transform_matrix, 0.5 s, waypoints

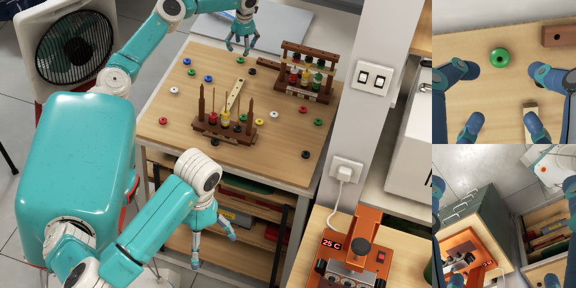R 349 -296 1197, 0 0 -100, 0 100 0, 126, tips 0 -73 123, 72 0 123, 0 72 123, -72 0 123. L 428 717 847, -1 -1 -100, 94 35 -1, 62, tips 0 38 123, 38 0 123, 0 -37 123, -37 0 123. Base. Camera 402 -1031 2349, -2 65 -76, 100 6 3
right matrix: -1.000 0.000 0.002 0.349 0.000 1.000 0.000 -0.296 -0.002 0.000 -1.000 1.197; gripper: 0.126; thumb: 0.000 -0.073 0.123; index: 0.072 0.000 0.123; middle: 0.000 0.072 0.123; ring: -0.072 0.000 0.123
left matrix: -0.349 0.937 -0.009 0.428 0.937 0.348 -0.006 0.717 -0.002 -0.011 -1.000 0.847; gripper: 0.062; thumb: 0.000 0.038 0.123; index: 0.038 0.000 0.123; middle: 0.000 -0.037 0.123; ring: -0.037 0.000 0.123
base: 0.000 0.000 0.000

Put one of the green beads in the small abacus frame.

right matrix: -1.000 0.000 -0.002 0.350 0.000 1.000 0.001 -0.296 0.002 0.001 -1.000 1.197
left matrix: -0.350 0.937 -0.008 0.427 0.937 0.350 -0.001 0.732 0.002 -0.008 -1.000 0.840; gripper: 0.063; middle: 0.000 -0.038 0.123; ring: -0.038 0.000 0.123
